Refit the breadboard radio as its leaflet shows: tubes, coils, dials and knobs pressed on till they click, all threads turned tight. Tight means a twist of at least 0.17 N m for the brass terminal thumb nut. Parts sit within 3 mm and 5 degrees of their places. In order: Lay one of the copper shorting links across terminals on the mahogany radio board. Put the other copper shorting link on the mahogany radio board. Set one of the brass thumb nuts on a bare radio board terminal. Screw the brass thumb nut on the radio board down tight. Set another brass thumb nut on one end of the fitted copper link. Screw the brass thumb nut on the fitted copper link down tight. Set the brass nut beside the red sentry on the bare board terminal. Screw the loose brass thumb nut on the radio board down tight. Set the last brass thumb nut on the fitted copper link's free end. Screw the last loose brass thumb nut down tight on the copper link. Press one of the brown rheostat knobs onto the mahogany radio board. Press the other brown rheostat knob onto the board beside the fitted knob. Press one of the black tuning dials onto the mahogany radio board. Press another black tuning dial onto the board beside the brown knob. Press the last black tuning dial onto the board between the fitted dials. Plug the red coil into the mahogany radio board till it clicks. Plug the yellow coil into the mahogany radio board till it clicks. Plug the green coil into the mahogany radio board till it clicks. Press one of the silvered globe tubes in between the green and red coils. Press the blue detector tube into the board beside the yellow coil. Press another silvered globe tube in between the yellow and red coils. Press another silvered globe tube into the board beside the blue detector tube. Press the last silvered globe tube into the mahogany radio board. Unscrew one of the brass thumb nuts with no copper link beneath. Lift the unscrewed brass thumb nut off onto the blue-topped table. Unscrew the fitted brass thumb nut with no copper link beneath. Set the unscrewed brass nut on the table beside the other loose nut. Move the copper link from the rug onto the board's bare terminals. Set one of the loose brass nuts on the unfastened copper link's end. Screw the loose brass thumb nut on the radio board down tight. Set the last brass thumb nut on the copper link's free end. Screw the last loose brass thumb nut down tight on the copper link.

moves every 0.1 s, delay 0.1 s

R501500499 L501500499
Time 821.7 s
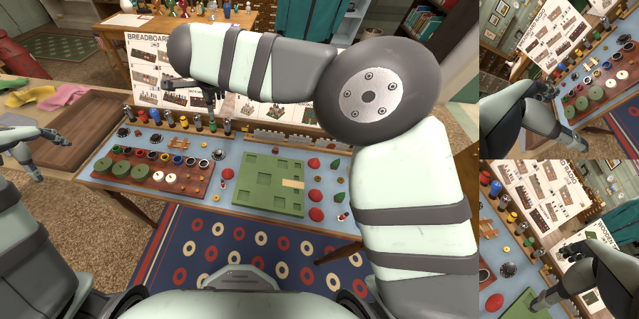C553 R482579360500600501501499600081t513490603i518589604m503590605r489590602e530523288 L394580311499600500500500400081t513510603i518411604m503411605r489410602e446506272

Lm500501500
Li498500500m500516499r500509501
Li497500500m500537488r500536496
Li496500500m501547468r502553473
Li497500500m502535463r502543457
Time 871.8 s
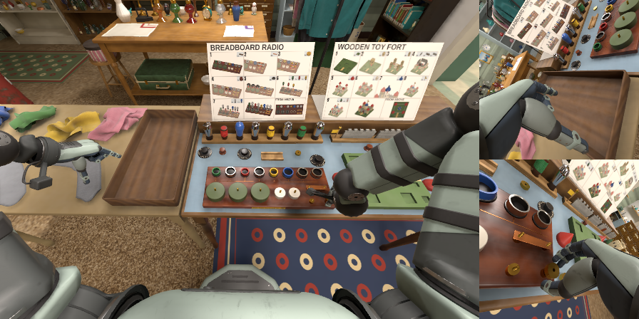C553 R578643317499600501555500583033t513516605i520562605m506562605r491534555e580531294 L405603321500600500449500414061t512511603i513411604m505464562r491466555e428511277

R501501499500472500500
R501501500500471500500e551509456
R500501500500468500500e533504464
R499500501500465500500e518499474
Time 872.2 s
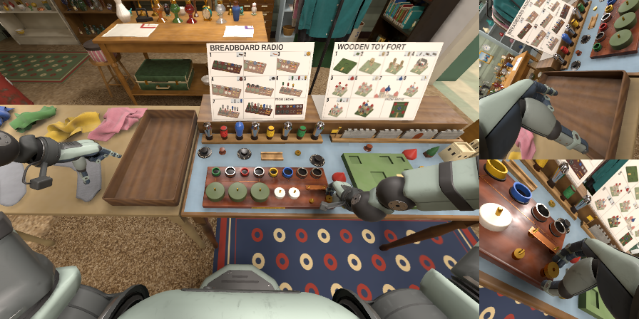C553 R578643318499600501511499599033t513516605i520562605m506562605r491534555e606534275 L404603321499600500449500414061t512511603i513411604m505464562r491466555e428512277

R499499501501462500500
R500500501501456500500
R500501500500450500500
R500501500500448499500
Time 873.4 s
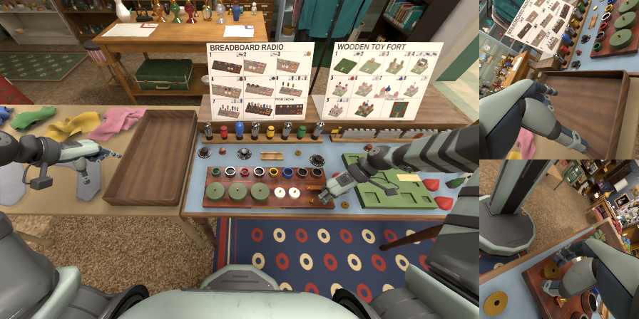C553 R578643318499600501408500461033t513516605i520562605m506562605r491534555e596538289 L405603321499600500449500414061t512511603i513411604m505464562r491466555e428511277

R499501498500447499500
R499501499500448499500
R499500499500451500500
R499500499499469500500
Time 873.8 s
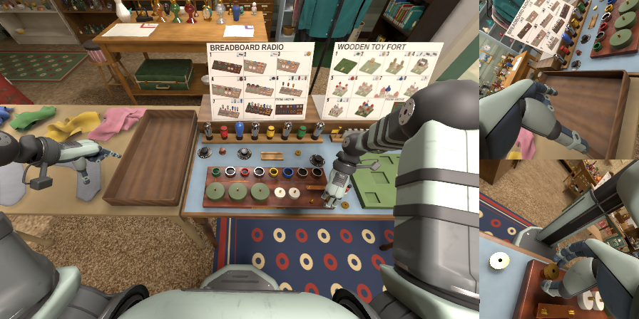C553 R578643318499600501470501405033t513516605i520562605m506562605r491534555e565540303 L405603321499600500449500414061t512511603i513411604m505464562r491466555e428511277

hold
R501501499500498500500
hold
hold
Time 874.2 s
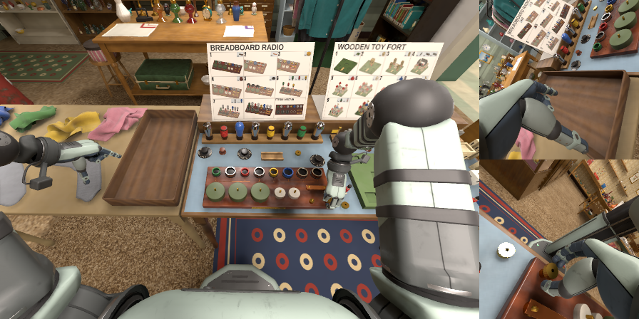C553 R577643318499600501480500402033t513516605i520562605m506562605r491534555e560541304 L405603321499600500449500414061t512511603i513411604m505464562r491466555e428511277

R500501499500502500500t500502500i500499500m500498500e499502501
Rt500506500i500495500m500494500e499502501
Rt500509500i500492500m500491500
Ri500490500m500495500
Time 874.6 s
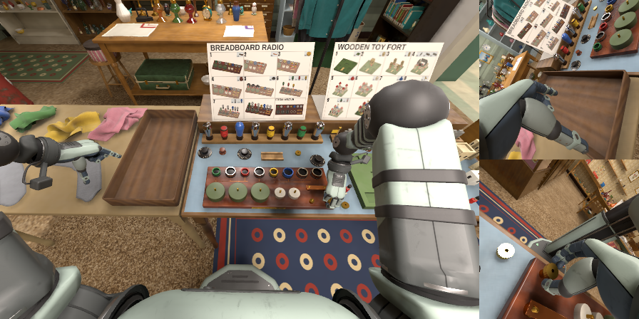C553 R577644317499600500479500402026t513520605i520559605m506558605r491534555e560542305 L405603321499600500449500414061t512511603i513411604m505464562r491466555e428511277

Rt500499500i500495500m500495500
R500500499500501500500t500502499i500500499m500499499
Rt501509497i499497498m499496498r500500499
R501501500501504500500t502517495i499494498m499494497r500500497
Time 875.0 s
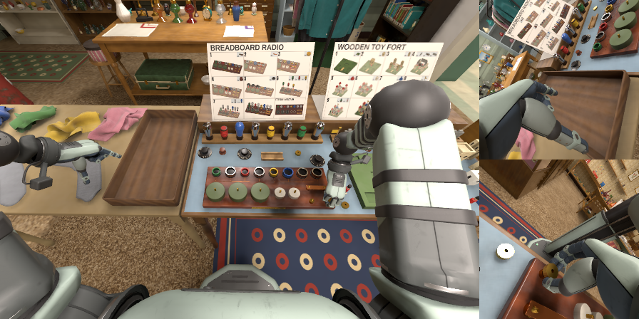C553 R577643318499600500478500402020t512521605i520555605m506553605r491534555e560542305 L405603321500600500449500414061t512511603i513411604m505464562r491466555e428511277

R501501499501522500500t502520494i499491498m499492497
R501500499500542500500t502518495
R502501499500552501500r500500498
R501501499500554501500i498491497r500500498
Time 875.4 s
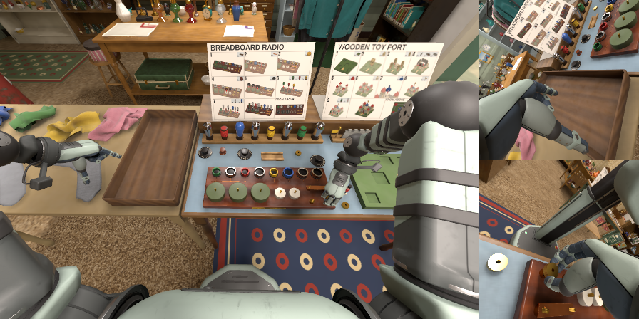C553 R578643318499600501441500419016t511524604i521554605m505552605r491534552e572541302 L405603321500600500449500414061t512511603i513411604m505464562r491466555e428511277

R501500499500555500500t504517495r500500498
R501500499500555500500t505517495r500500498
R501500499500555500500
R501500498500555500500r500501498e529490467
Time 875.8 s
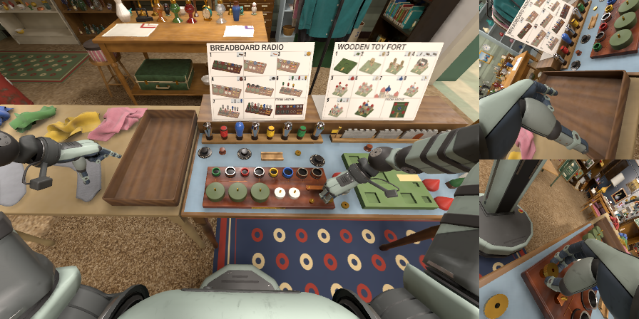C553 R578643318499600501401499484016t511524604i520554605m505552605r491534550e594538290 L405603321500600500449500414061t512511603i513411604m505464562r491466555e428511277

R500500498500555500500
R500501498500555500500
R500500498500554500500i498490497r500501499
R500500498500554500500
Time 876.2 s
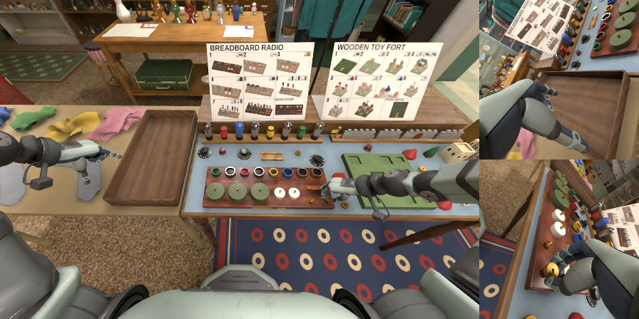C553 R578643319499600501426499567016t511524604i520554605m505552605r491535548e606534275 L405603321499600500449500414061t512511603i513411604m505464562r491466555e428512277

R500501498500554500500
R499500497501554500500
R499500497501546500500
R499501498500537500500
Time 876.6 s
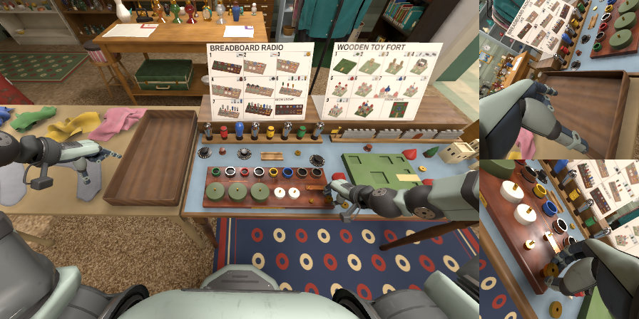C553 R578643318499600501483499599017t511524604i520555605m504552605r491536548e605532274 L405603321499600500449500414061t512511603i513411604m505464562r491466555e428512277

R499501498499533499500
R499501498500531499500
R499501498500530499500
R499501498500529500500
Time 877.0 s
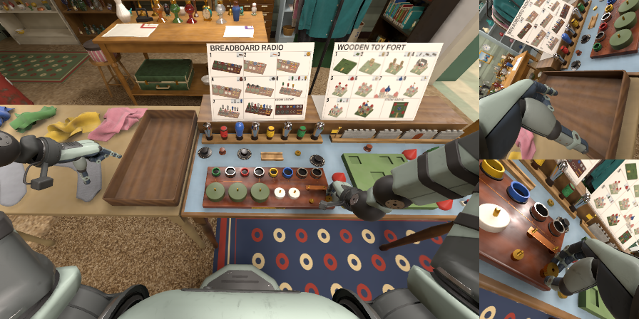C553 R578644318499600501530500595016t512524604i520555605m504552605r491536548e590528286 L405604321499600500449500414061t512511603i513411604m505464562r491466555e428512277

R499501498500529500500
R499501499500533500500
R499501499500538499500
R499501499500542499500
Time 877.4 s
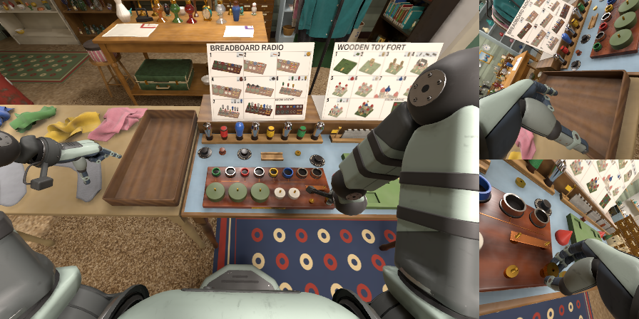C553 R578644317498600500569501572016t512524604i520555605m504552605r491536548e563528297 L405604321499600500449500414061t512511603i513411604m505464562r491466555e428512277

R499501499500548499500
R499501499500553499500
R499501500500554500500
R499501500500554500500
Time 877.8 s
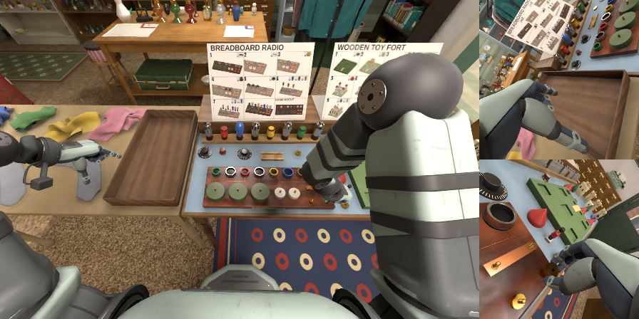C553 R578644317499600501600501510016t512524604i520555605m504552605r491536548e550531299 L405604321499600500449500414061t512511603i513411604m505464562r491466555e428512277

R500501500500554500500
R500501500499554500500
R500501500499555500500
R500501500500555500500
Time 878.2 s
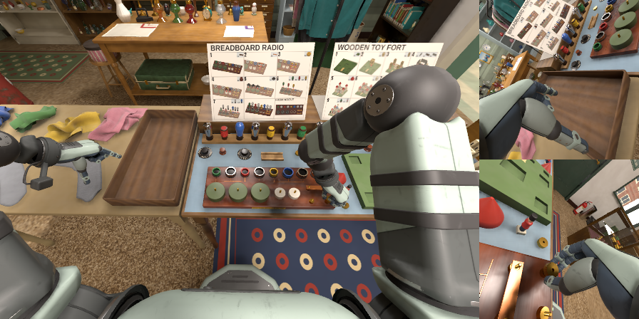C553 R578644317499600501577501437016t512524604i520555605m504552605r491536548e556535302 L405604321500600500449500414061t512511603i513411604m505464562r491466555e428512277

R500501500500555500500
R501500500500548500500
R501500499500528500500
R501501499500509500500
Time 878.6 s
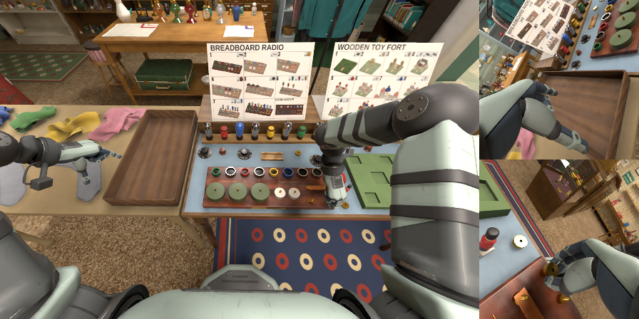C553 R578644317499600501516501401016t512524604i520555605m504552605r491536548e571542303 L405604321499600500449500414061t512511603i513411604m505464562r491466555e428512277

hold
hold
R501501499500499500500t503511497i499493498m500496499
R501501498500498500500t501503500i500498500m500499500
